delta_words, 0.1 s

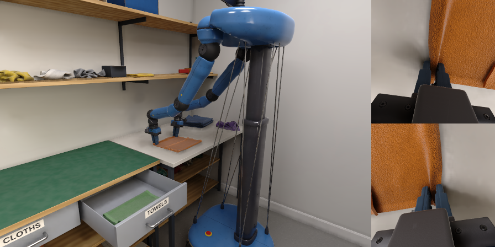R -82 565 1769, -14 97 -19, -81 0 59, 13. L -221 566 1587, 8 99 11, 81 0 -59, 13. Base. Camera 1383, 0 25 97, 100 -1 0

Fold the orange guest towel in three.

R right 3 down 4 near 2 close 7 L right 3 down 3 near 2 tipaway 0 close 7 B500500500
